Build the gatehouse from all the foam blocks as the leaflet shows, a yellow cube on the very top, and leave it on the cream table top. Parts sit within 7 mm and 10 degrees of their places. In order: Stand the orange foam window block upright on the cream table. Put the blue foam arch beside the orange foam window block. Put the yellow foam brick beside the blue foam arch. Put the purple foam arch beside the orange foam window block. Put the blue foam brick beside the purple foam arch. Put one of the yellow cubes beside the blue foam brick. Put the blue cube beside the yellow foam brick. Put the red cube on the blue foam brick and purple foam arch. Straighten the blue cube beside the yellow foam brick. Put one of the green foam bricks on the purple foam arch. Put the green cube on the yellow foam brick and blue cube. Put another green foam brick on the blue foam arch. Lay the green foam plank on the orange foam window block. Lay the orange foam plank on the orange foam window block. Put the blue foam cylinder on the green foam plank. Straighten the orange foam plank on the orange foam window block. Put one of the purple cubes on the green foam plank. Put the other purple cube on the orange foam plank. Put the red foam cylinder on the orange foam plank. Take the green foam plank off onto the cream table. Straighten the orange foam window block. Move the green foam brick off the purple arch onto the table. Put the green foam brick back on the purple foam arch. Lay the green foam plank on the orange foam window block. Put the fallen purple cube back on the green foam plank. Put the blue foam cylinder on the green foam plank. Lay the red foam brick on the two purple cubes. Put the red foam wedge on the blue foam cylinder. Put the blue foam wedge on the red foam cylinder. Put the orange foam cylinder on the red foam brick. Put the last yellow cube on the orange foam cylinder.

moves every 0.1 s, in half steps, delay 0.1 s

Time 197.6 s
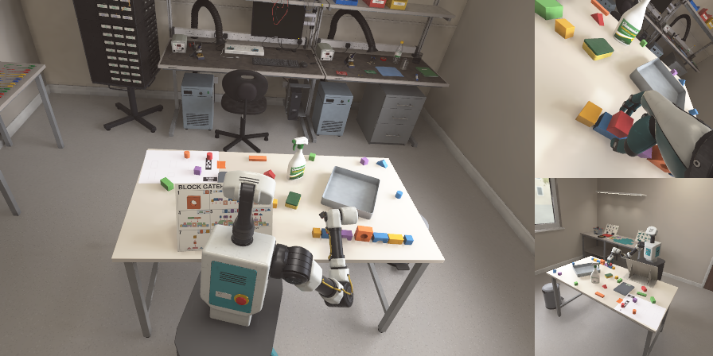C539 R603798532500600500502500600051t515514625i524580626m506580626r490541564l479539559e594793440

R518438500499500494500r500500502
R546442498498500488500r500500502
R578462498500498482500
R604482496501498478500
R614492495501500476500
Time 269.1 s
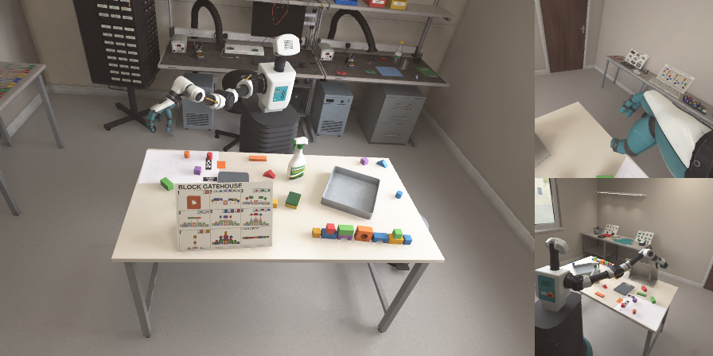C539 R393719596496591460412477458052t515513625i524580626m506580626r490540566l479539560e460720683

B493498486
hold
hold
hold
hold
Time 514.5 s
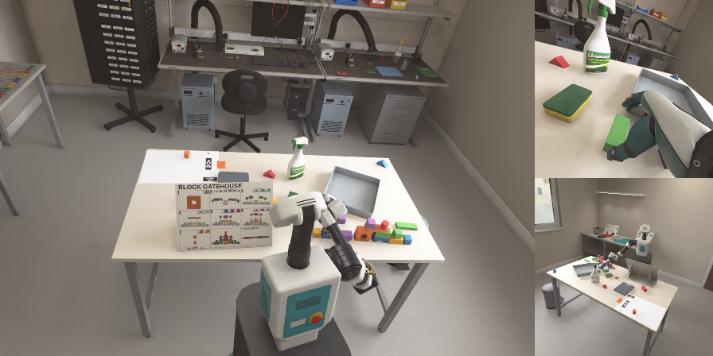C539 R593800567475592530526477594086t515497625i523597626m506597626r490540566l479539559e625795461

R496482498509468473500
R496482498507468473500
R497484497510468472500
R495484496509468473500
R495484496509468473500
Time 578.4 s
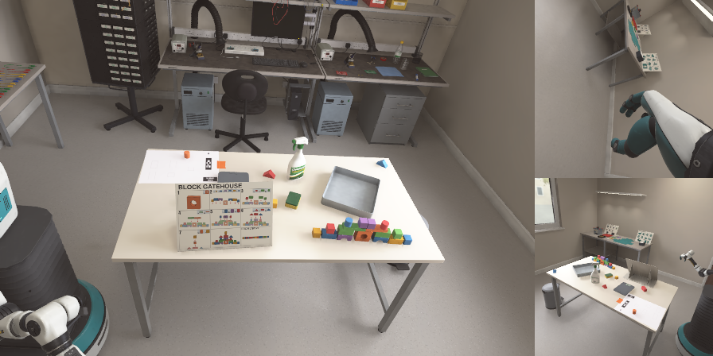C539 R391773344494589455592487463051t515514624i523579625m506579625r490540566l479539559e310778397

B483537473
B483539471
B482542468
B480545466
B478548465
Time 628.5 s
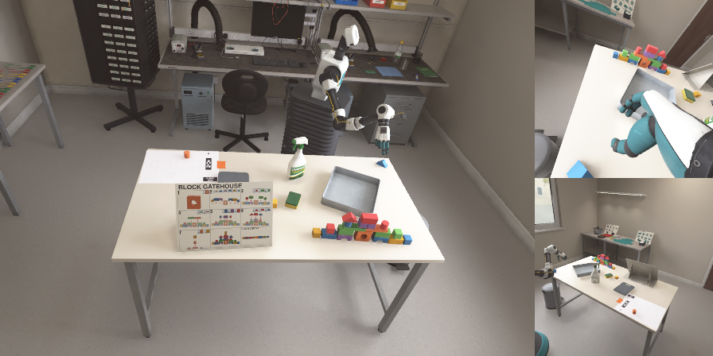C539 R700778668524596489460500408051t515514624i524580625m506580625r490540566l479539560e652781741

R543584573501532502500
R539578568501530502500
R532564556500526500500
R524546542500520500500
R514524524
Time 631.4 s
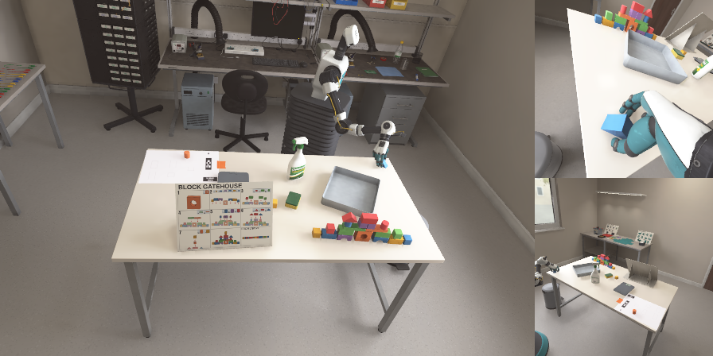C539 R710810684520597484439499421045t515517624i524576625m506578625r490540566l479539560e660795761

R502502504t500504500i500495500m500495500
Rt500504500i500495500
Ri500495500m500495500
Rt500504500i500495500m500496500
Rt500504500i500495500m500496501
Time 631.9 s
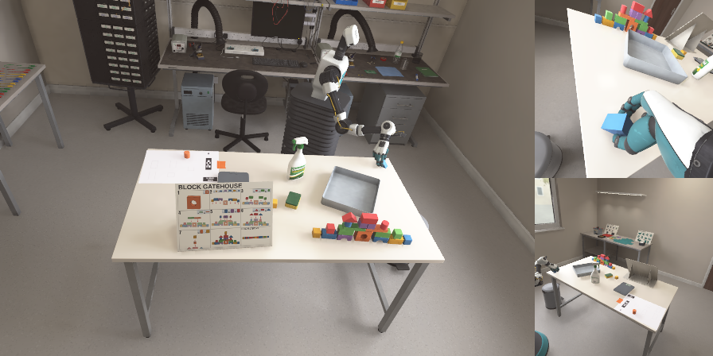C539 R710810684520597484439499421035t515522624i524569625m507574625r490540566l479539560e660795761

Rt500499500i499500500m500496501
Rm499496501
Ri500501500m499495500
Rm499495500
Rm500495500
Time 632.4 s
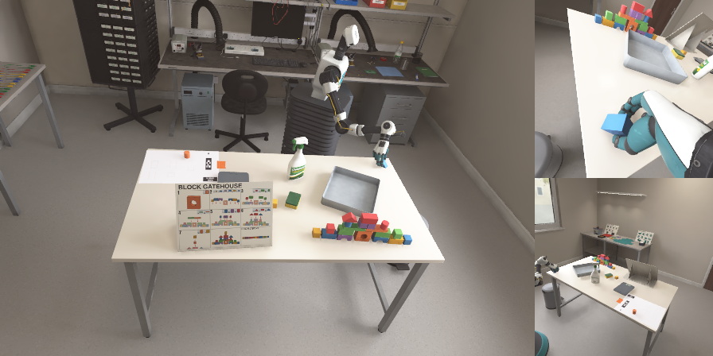C539 R710810684520597484439499421035t515520624i524570626m506569625r490540566l479539560e660795761

Rm500496500
Rt500503499i500498499m500501500
Rt501508499i499495499m500499500r500500499l500500499
Rt501512498i499494499m500497499r500500497l500500497
Rt501512498i499494499m500495499
R500498504r500500497
R499484503r500500497l501501498
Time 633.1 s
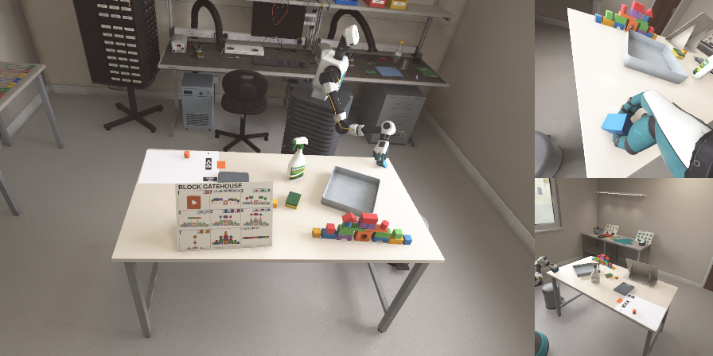C539 R710810684520597484439500421031t515522624i524568625m507568624r490540563l479539557e660795761

R498466501m499495499l501501498
R494440492499496498500t500509499m499496499r500500497l501501498
R486426482500490500500t500507499i500496499r500501497l500500498
R471424456500482500500m500497499l500500498
R454430431500476500500r500501498l500500498
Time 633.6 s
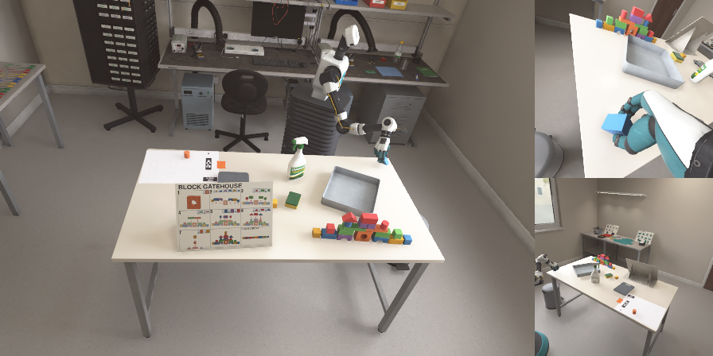C539 R709800681521597485442500418031t515522624i524568625m506568625r490541559l479540554e659791755

R444438413500474500500r500501498l500501498
R441440410500474500500
R442440409500472500500t501509498i499495499m500496499r500501499
R443442411499472498500t501510498r500501499
R442442409499472498500t501512498i499494499m500495499
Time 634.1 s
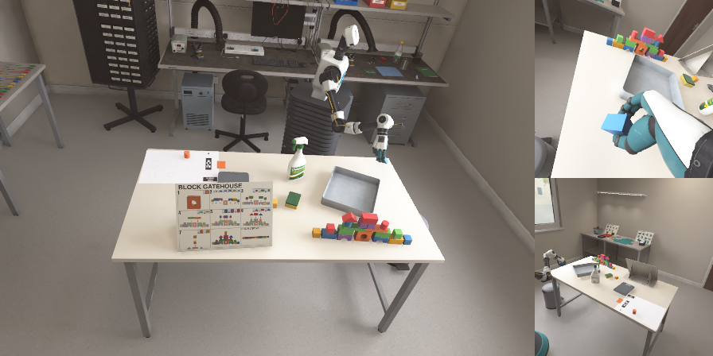C539 R695785658524597491464501407031t515522624i524568625m506568625r490542557l478541552e644779738

R441442410499474498500t501511498r499501499
R440440408500474500500l500501499
R443442409500474500500
R443442409497474499500
R446444412497474499500
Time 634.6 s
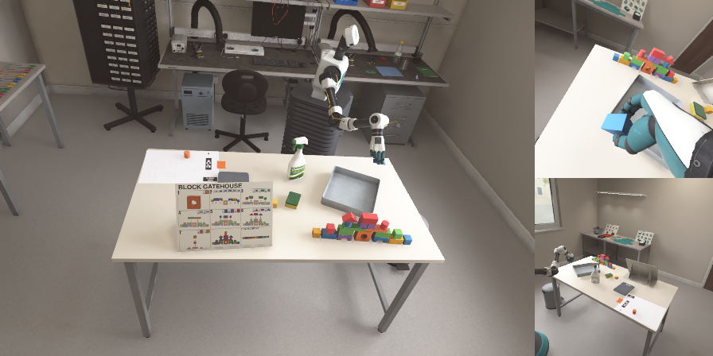C539 R682773639526597497483502402031t515522624i524568626m507568625r489543556l478542551e639762727

R451450423497478499500
R460460441498482501500
R477476466498490501500
hold
hold
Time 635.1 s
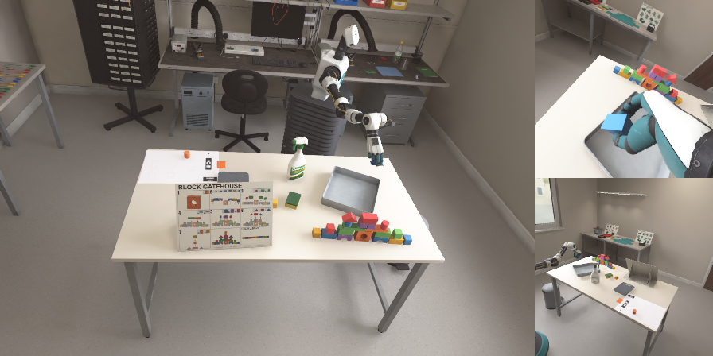C539 R673765623527596501498502400031t515522624i524568626m507568625r489543556l478542551e645743723

R500496506498500501500t500507499i500496499m499496499
hold
hold
Rm500497499l501499500 B501498500
B503492500
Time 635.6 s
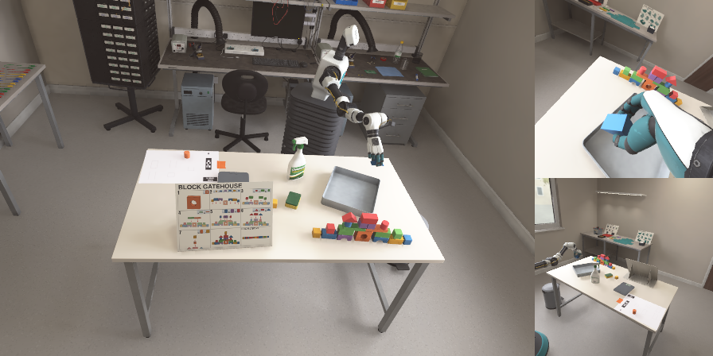C539 R673765623526596500498501400031t515522624i524568625m506568625r489543556l478542551e645743723

B506483500
B510474500
B514464500
B517456500
B519449501
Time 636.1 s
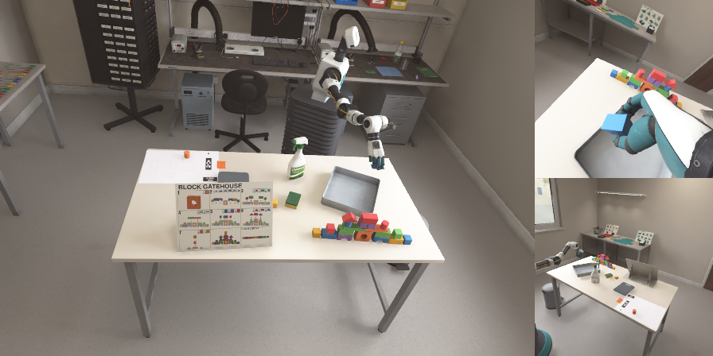C539 R672765610526596500498501400031t515522624i524568625m506568625r489543556l478541551e644743707

B521443501
B523438501
R497498503 B524435500
B525433500
B525433500
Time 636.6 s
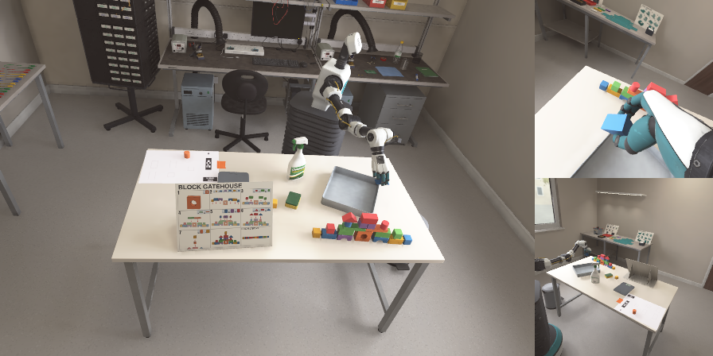C539 R668765577526596500498501400031t515522624i524568625m506568625r489543556l478541551e640743673

B525434501
R499494507 B524437501
B522441500
B520447500
B517454500
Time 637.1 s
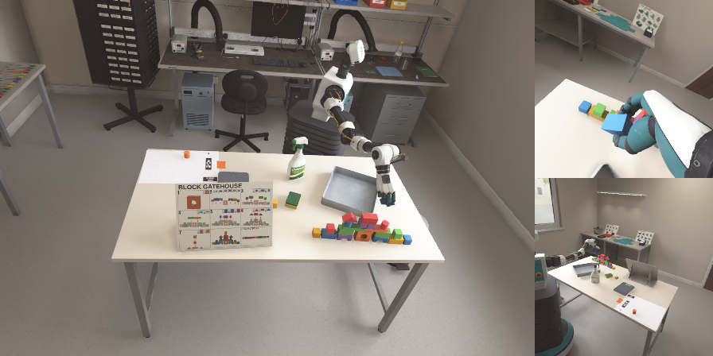C539 R665765542526597501498501400031t515522624i524568625m506568625r489543556l478541551e637744640

B515461500
B511470500
B508480501
B504490501
hold
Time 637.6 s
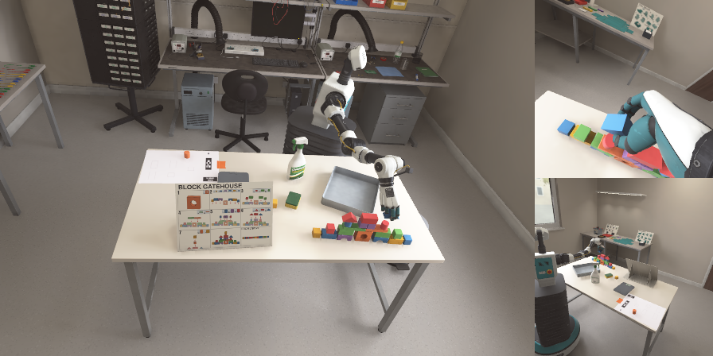C539 R664765524526596501498501400031t515522624i524568625m506568625r489543556l478541551e635744625

hold
R495496509
hold
hold
R499498503
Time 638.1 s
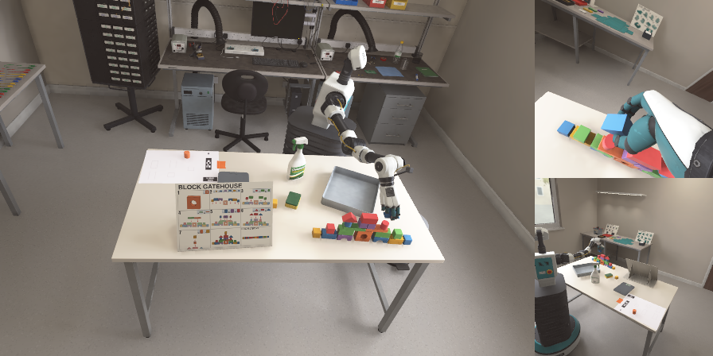C539 R664765525526597501498501400031t515522624i524568625m506568625r489543556l478541551e635744625

hold
hold
hold
hold
hold
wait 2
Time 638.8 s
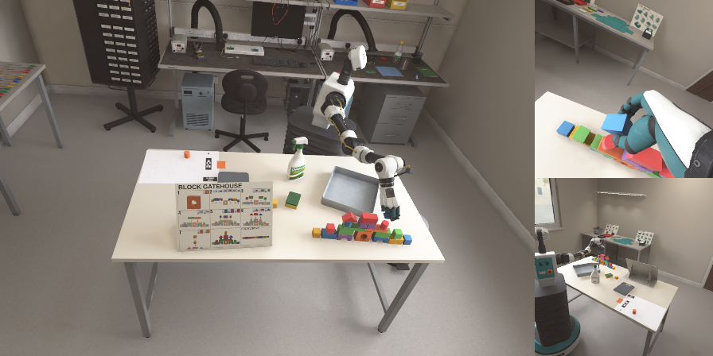C539 R664765525526596501498501400031t515522624i524568625m506568625r489543556l478541551e635743625

hold
hold
R498496510t502508499i499496499
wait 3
R496516512
R496538521498502501500
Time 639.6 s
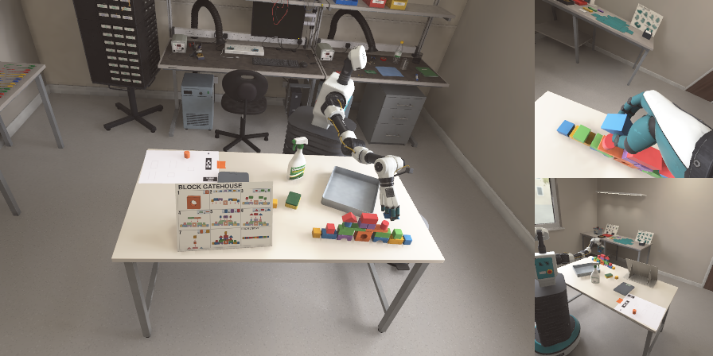C539 R664765526526596500498501400031t516522625i524568625m506568625r489543556l478541551e634746625

R495552524498502501500
R497548523t500508499
R499538518499502498500
R500530515
R499520509
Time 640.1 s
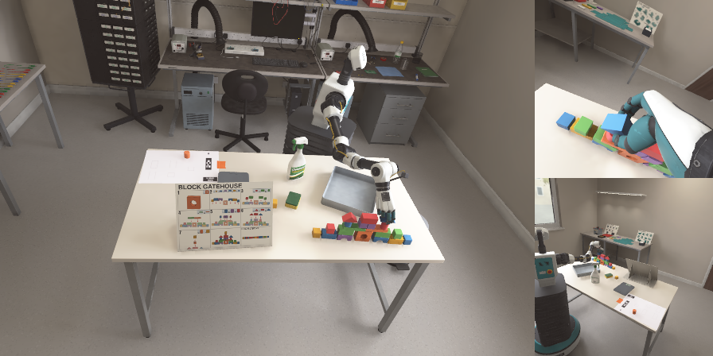C539 R663777529526597499496500400031t515522625i524568625m506568625r489543556l478541551e624758626

R498514505
hold
hold
hold
hold
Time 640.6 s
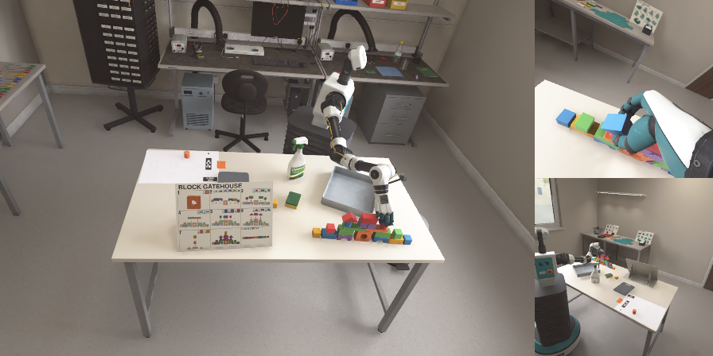C539 R663779530526596499496500400031t515522625i524568625m506568625r489543556l478541551e623759627

hold
R499496503
Rt499508498
hold
hold
hold
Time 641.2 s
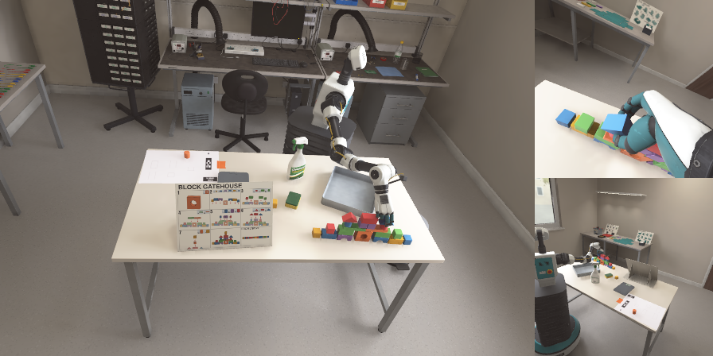C539 R663779529526596499496500400031t514522624i524568625m506568625r489543556l478541551e623759627

Rt501507499i500497499
Rt500503500i500498500m500498500
Rt500499500i500501500m500501500
Rt500498500i500503500m500503500
Rt500496500i500505500m500505500
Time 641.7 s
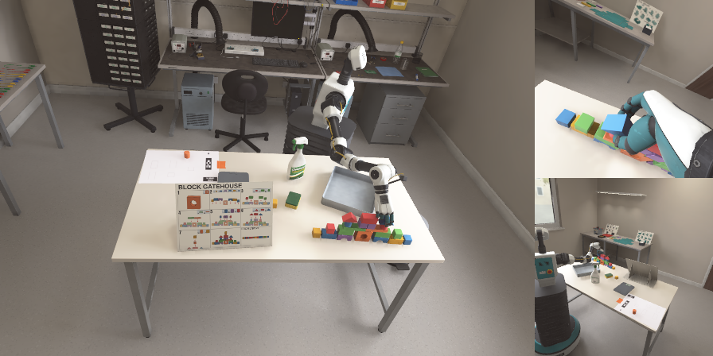C539 R663779529526596499496500400034t514520625i524569626m506569625r489543556l478541551e623759627

Rt500491500i500511500m500511500r500499502l500499502
Rt501494500i500509500m500509500r500498506l501498505
Rr500500505l500499504
Rr500499503
Rr500500502l500500502
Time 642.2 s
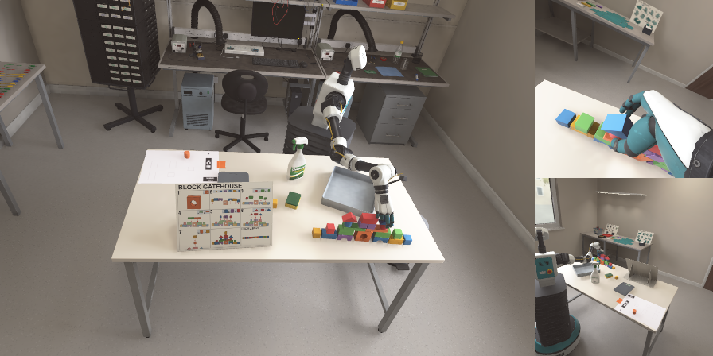C539 R663779529526596499496500400052t515513624i524580625m506580625r490541561l478540556e623759627

Rr500500502
R497484503r500500502
R497466503r500500502l501500502
R500438504r500500502
R500416504r500500502
R500394506l500500501
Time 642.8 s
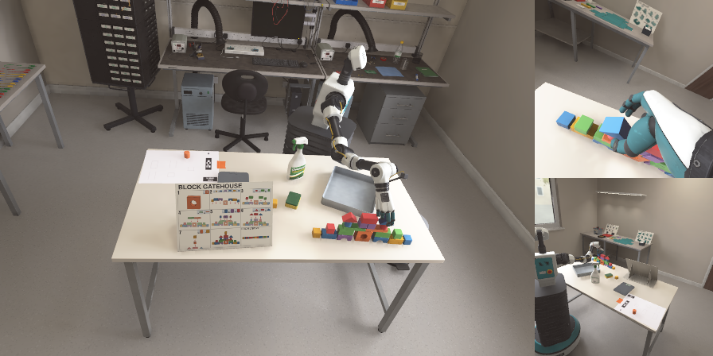C539 R663770529526596499496500400052t515513624i524580625m506580625r490541565l479540558e627755626

R498378505r500499501
R500370506
R500366504
R500380506
R498396505
